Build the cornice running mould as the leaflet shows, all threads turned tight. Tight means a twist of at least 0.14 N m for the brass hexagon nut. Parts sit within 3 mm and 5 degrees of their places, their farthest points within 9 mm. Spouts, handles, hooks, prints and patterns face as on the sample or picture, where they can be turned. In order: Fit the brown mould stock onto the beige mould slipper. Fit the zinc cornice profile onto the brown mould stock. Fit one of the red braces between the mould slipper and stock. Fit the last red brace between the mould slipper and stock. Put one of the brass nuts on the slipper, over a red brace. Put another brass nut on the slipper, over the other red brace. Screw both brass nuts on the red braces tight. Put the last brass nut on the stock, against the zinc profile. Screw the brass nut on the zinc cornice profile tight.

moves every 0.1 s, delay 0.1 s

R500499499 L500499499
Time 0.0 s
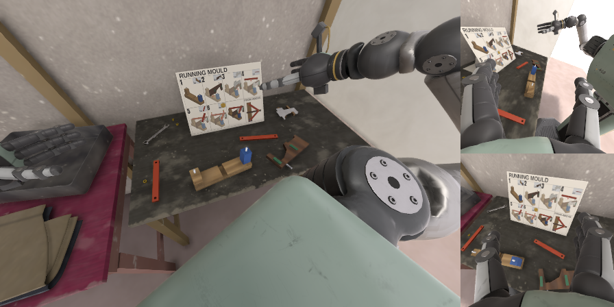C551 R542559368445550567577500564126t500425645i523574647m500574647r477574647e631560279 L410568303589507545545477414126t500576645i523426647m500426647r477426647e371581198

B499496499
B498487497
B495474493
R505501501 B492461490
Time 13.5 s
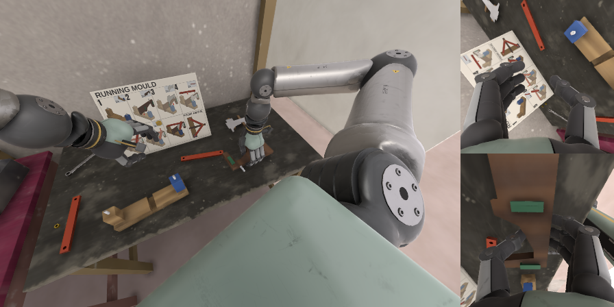C552 R519632347494599490555495417036t500473643i523529646m500527646r477525645e593543341 L440586322514584552464554424042t500531645i523471647m500471647r477471647e377534234

R455485504487527503500 L503489489506511499500e491503482
R454485503486527502500 L501494493507509498500
R454486504485527501500 L501500497506507498500
R454486504485527500500 L502503500505504499500e493518494
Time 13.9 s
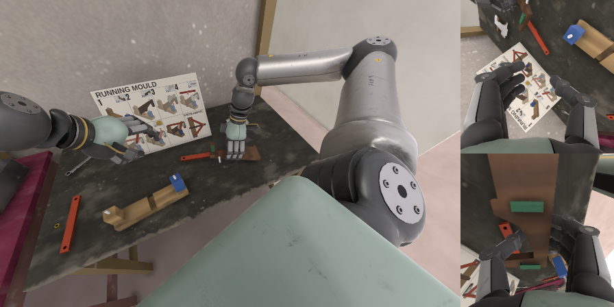C551 R500626349483595476519479404036t500473643i523528646m500526646r477524646e582539348 L443581319523580556451559436042t500531645i523471647m500471647r477471647e375532227

R454485503484527499500 L502503500503502499500
R454484502484526499500
R454484501483525498500 L500499498501500500500
R454483500482525496500
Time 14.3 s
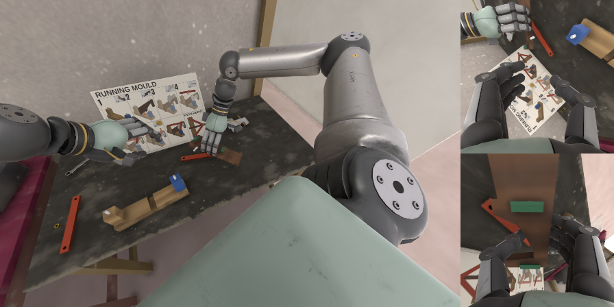C552 R480621350471588462481456412036t500473643i523528646m500526646r477524646e570539352 L444582319527577559450563441042t500531645i523471647m500471647r477471647e373537225

R455482500481525495500
R456482500481525495500
R458482499480524494500
R461482498479523494500
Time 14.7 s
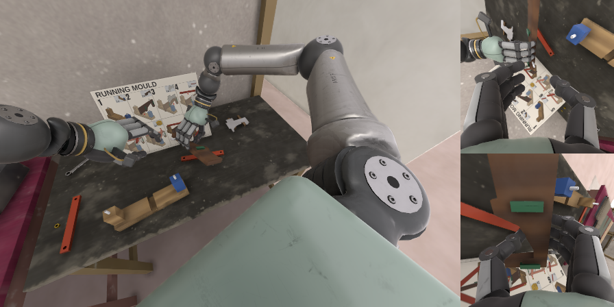C552 R458613351459577450446436445036t500473643i523528646m500526646r477524646e555543356 L444582319526576559450563441042t500531645i523471647m500471647r477471647e373537225

R467483497480520494500
R473485497482518494500e484509502
R482489497485514494500e488506501
R490492498488511495500
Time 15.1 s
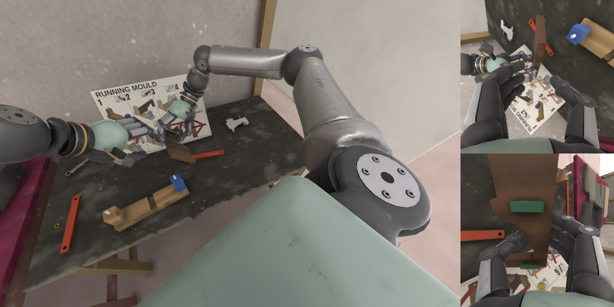C552 R444607350450566443429432483036t500473643i523528646m500526646r477524646e549547357 L444582319526576559450563441042t500531645i523471647m500471647r477471647e373537225

R497496498493506498500
hold
R501499499
hold
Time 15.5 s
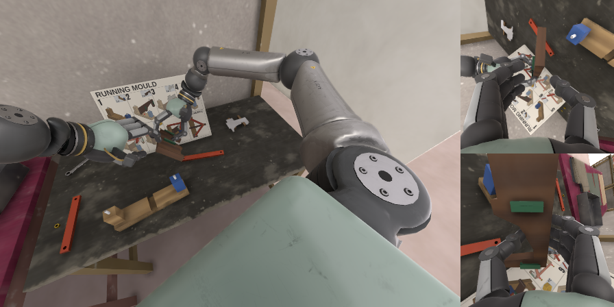C552 R442605350448562441426433494036t500473643i523528646m500526646r477524646e549548357 L444582319526576559450563441042t500531645i523471647m500471647r477471647e373537225

L500500499t500498500i500502500m500502500r500502500
L501506503500503499500t500495500i500506500m500506500r500506500
R501499498499500499500 L503513507500505498500
L505517510500504498500t500498500i500501500m500501500r500501500
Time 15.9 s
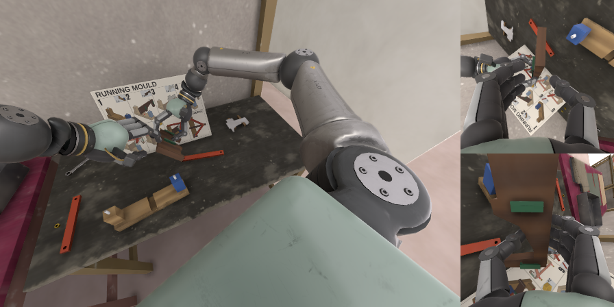C551 R442605350448562441426433494036t500473643i523528646m500526646r477524646e549548357 L444584321529576558449564442037t500529645i523474647m500474647r477474647e373540226

L506517511t500488496i500506498m500506498r500506498
L507515510500500499500t500499500i500501500m500501500r500501500
L507514509t500494498i500504499m500504499r500504499
L506512508500500500500t500503502i500499501m500499501r500499501
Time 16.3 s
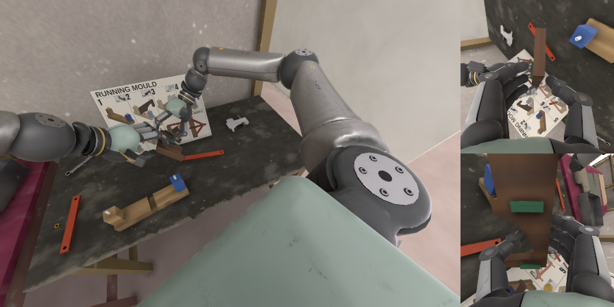C552 R442605350448562441426433494036t500473643i523528646m500526646r477524646e549548357 L447591325532576557449564443027t500522644i523478646m500478646r477478646e374544230

L504510507t500502501
R500498499 L503507505
L503506503
Rt500540479i500471489m500475491
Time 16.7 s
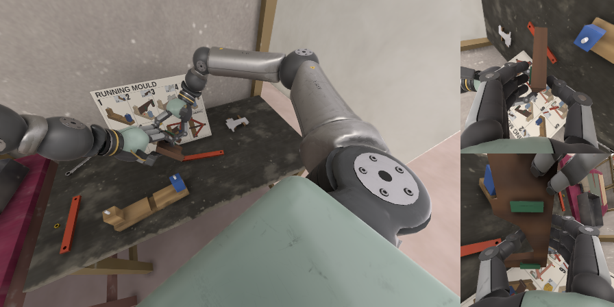C552 R442605350448562441426433494036t500473643i523528646m500526646r477524646e549548357 L449595329532576557448564443029t500524645i523477647m500477647r477477647e376547233

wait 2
L500499499
Lt500499500i500502500m500502500r500502500
Lt500495500i500506500m500506500r500506500
Lt500492501i500509500m500509500r500509500
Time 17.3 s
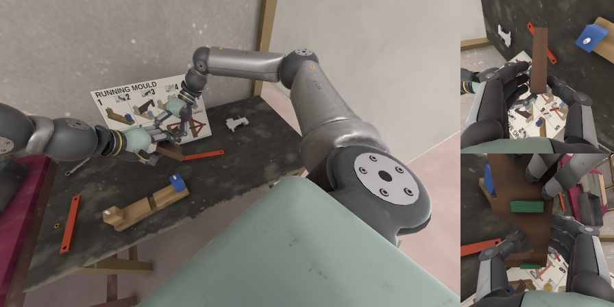C552 R442605350448562441426433494036t500473643i523528646m500526646r477524646e549548357 L449596329531576557448564443029t500524645i523478647m500478647r477478647e376547234

Lt500490501i500506500m500506500r500506500
Lt500495500i500506500m500506500r500506500
Li500501500m500501500r500501500
Lt500484492i500510496m500510496r500510496
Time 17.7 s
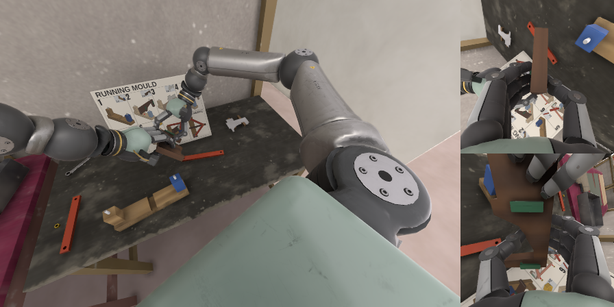C552 R442605350448562441426433494036t500473643i523528646m500526646r477524645e549548357 L449596329531576557448564443016t500518646i523485647m500485647r477485647e376547234

Lt500470483i500517492m500517492r500517492
Lt500465478i500520491m500520491r500520491
Lt500465478i500520491m500520491r500520491
Lt500463475i500522490m500522490r500522490
Lt500462473i500523489m500523489r500523489
Lt500461472i500524489
R500499499501500500500t500532487i500478493m500481494r500485496 Li500524488m500524488r500524488
Rt500511497i500492498m500493498r500495499 Lt500461471
R501498499t500499500i500501500m500501500r500501500
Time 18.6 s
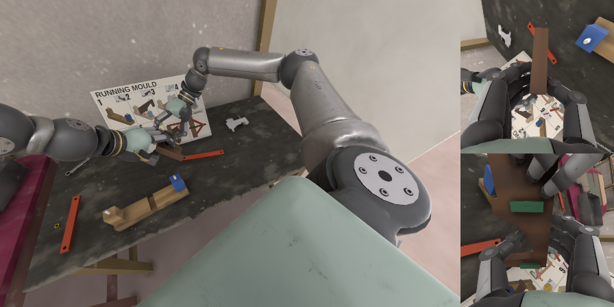C552 R442605350448562441426433494036t500473644i523528646m500526646r477524646e549548357 L449596329532576557449564443011t500515644i523486646m500486646r477486646e376547234

hold
R501498500i500501500m500501500r500501500 Lt500460471i500525488m500525488r500525488
R502497500t500500499i500501500m500501500r500501500
R503496501t500498500i500503500m500503500r500503500
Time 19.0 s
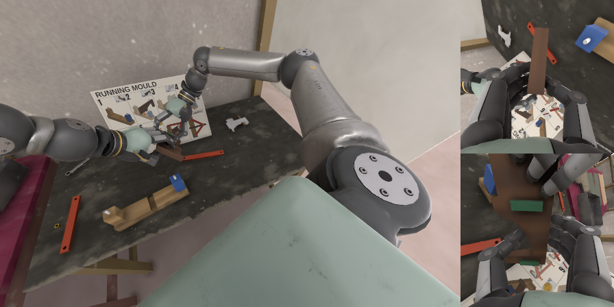C552 R442605350448562441426433494040t500470644i523530646m500528646r477526646e549548357 L449596329532576557448564443011t500515643i523486646m500486646r477486646e376547234

R505494503t500493500i500506500m500507500r500509500
R507491506t500489501i500509500m500510500r500512500 L500498498
R510487510t500487501i500511500m500512500r500514500 L497498496502500503500i500526487m500526487r500526487
R512485512t500486501i500512500m500513500r500514501 L492497494503500507500
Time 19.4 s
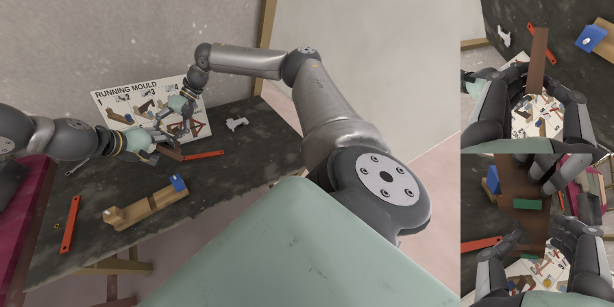C552 R444603352448562441426433494050t500466644i523535646m500533646r477532646e550547356 L449596329532576557448564443011t500514643i523486646m500486646r477486646e376547234

R514486513504501501500t500486500i500513500m500513500r500513500 L488498490503500510500
R516489513508503501500t500486500i500513500m500513500r500513500 L486499487503500511500
R519494514512505502500t500487500i500512500m500512500r500512500 L484501485503500513500
R521498516514506502500t500487500i500512500m500512500r500512500 L482503483503500514500
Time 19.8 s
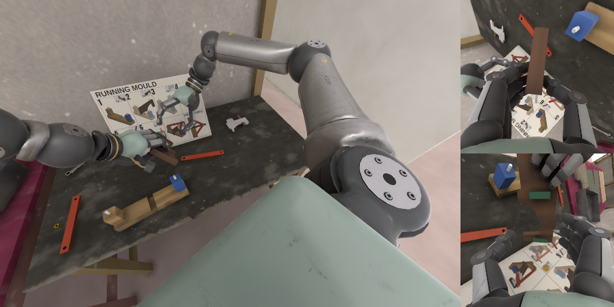C552 R450598359446565446427433492080t500451645i523549647m500548646r477548646e555543356 L444597326522577560440559445011t500514643i523486646m500486646r477486646e375544231

R524504519517506502500t500487500i500512500m500512500r500512500 L482507480502500516500
R526508520519507502500t500487500i500512500m500512500r500512500 L483510477502500517500e500488496
R527512519520507502500t500488500i500512500m500512500r500512500 L486513476502500518500e503484501
R527514518521507501500t500489500i500510500m500511500r500512500 L489516475501500518500e509478509
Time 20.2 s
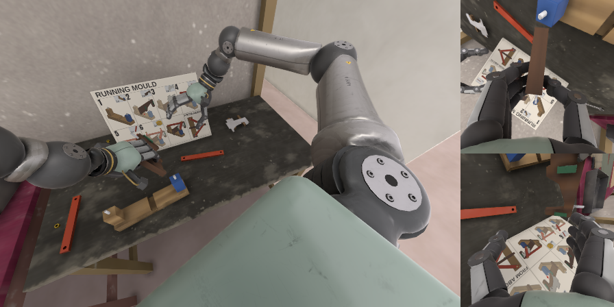C552 R462600369440575472427434481112t500435645i523566647m500564647r477564647e574544351 L435601317502578562427543447011t500514643i523486646m500486646r477486646e375538229

R525515517521507500500t500491500 L493519476500500518500e516470518
R524515517520508500500 L495520477499499517500e522468526
R523516516520507500500m500501500 L497521478499499516500e530470534
R521515514520507499500 L500520481499500515500e537474540
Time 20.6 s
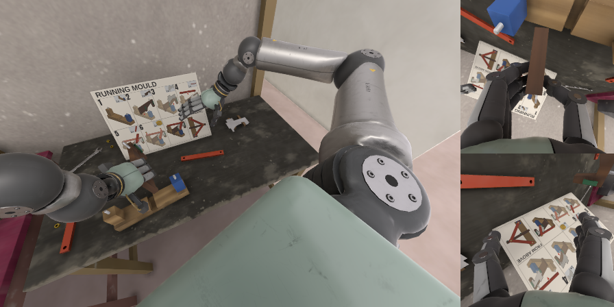C551 R472607378438578502425441470126t500424645i523574647m500574647r477575646e587547346 L431609307481576562418523447011t500514643i523486646m500486646r477486647e384525240

R518514512519506499500 L502519484498500514500e543478543
R514510509516506499500 L502517486498499512500e547483542
R510507505512505498500 L502515489499499510500e545489537
R505503502510504499500 L502512493499500508500t500461473r500527486e539495529
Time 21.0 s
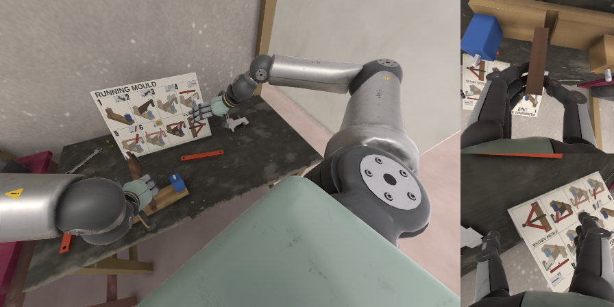C552 R480613384441576528421452463126t500424645i523574647m500574647r477575647e593550342 L431618301467573560416505447011t500514643i523486646m500486646r477486647e402517257

R502501500506502499500 L501506496499500505500
L500501497
hold
hold
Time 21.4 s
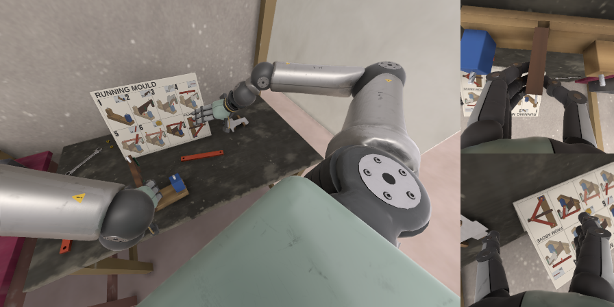C552 R481614384443574534419456461126t500424645i523574647m500574647r477575647e594550341 L431621300462571559416500446011t500514643i523486646m500486646r477486646e408517261

hold
hold
L501498499
L501498498
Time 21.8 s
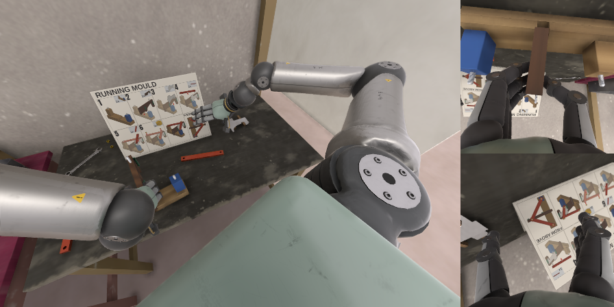C552 R481614384443575534419456462126t500424645i523574647m500574647r477575647e594550341 L431621300463572559416500446011t500514643i523486646m500486646r477486646e408517261

L501498498
hold
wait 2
L500499498501500500500
L499500498502501500500e503496500
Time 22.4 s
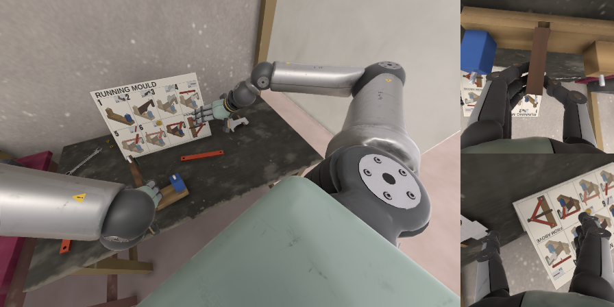C552 R481614384443575534419455462126t500424645i523574647m500574647r477575647e594550341 L431621300463572559416500446011t500514643i523486646m500486646r477486646e408517261

Le505493500
L499500498502501500500t500462474m500527486e502493499
L499501498502501499500e502494498
L498501498502501499500e502494498
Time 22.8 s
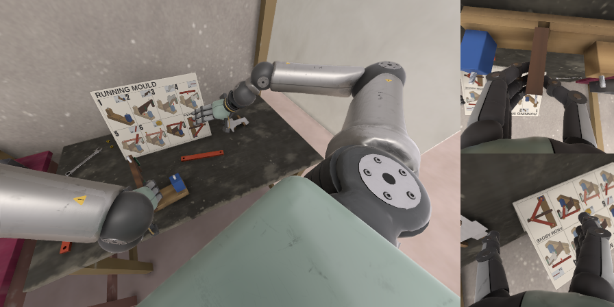C552 R481614384443575534419455462126t500424645i523574647m500574647r477575647e594550342 L431621300464571561415501448011t500514643i523486646m500486646r477486646e410515261

L499500499502501499500e502494498
L499500498502501500500e503495500
L499500498502502500500e501497499
L499500498
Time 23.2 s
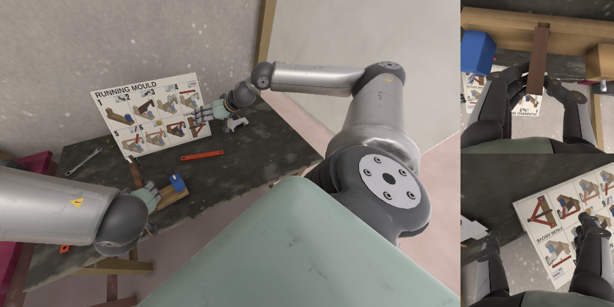C552 R481614384443575534419456462126t500424645i523574647m500574647r477575647e594550342 L431622300466570563414504449011t500514643i523486646m500486646r477486646e411512261

L499501498501501499500
L499502498502501499500
L499503498
L500504498501501500500
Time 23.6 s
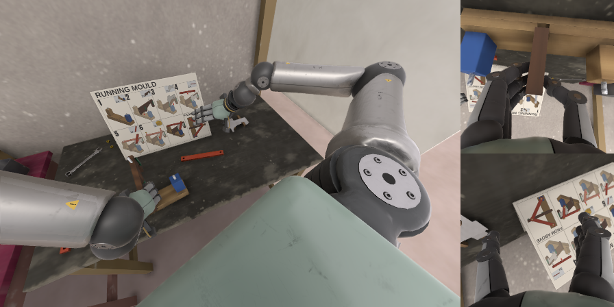C552 R481614384443575534419456462126t500424645i523574647m500574647r477575647e594550342 L430623300468569564413506451011t500514643i523486646m500486646r477486646e409513260

L500504498
L500504498
L500504499
L500504499i500527486r500528485
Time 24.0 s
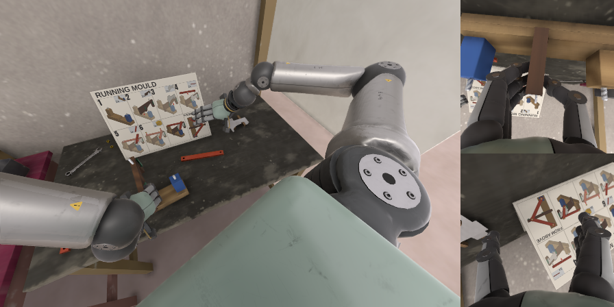C552 R481614384443575534419456462126t500424645i523574647m500574647r477575647e594550342 L430625300469569565413506452011t500514643i523486646m500486646r477486646e409516261

L500505498
L500507498
L500508498
L500508498
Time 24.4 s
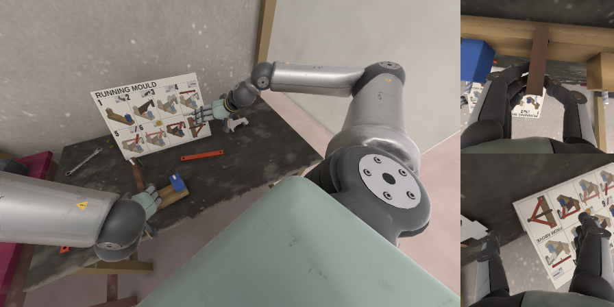C551 R481614385443574534419455462126t500424645i523574647m500574647r477575647e594550342 L430627300468569565413506452011t500514643i523486646m500486646r477486646e409518262

L500508498
L500508498
L500509498
L500509498e496512503
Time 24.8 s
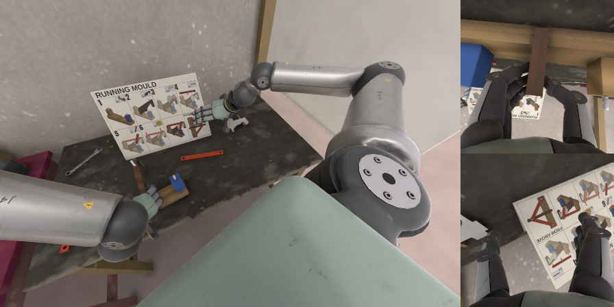C551 R481614385443575534419455462126t500424645i523574647m500574647r477575647e594550342 L430629300468569565413506452011t500514643i523486646m500486646r477486646e409520263

L500509498e495514503
L500508498
L500507498
hold
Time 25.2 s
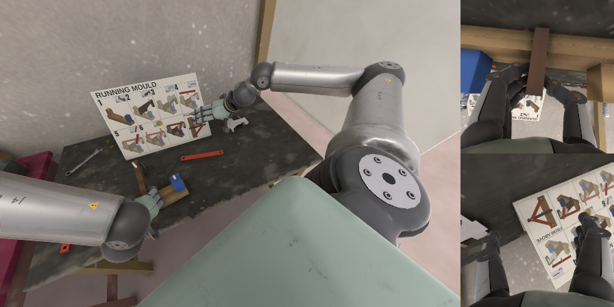C551 R481614385443574534419455461126t500424645i523574647m500574647r477575647e594550342 L430631300469569565413506452011t500514643i523486646m500486646r477486646e408523264

hold
R501498500499500497500 L500503498t500470483i500520491m500521490r500522489
R504497501498499494500 L500501498t500489495i500507497m500508497r500508497
R507496502496499492500 L500500498t500501500i500500501m500499500r500499500
